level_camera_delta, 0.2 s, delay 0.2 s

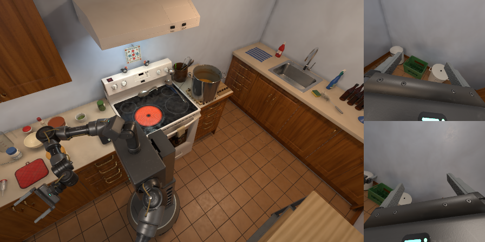R -653 982 208, -63 5 -77, -61 -65 45, 110. L -554 1200 -125, -50 33 -80, -84 5 54, 110. Base. Camera 2302, 6 78 63, 100 -7 0

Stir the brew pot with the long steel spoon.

R499500502 L499500500500500500500 B495500508
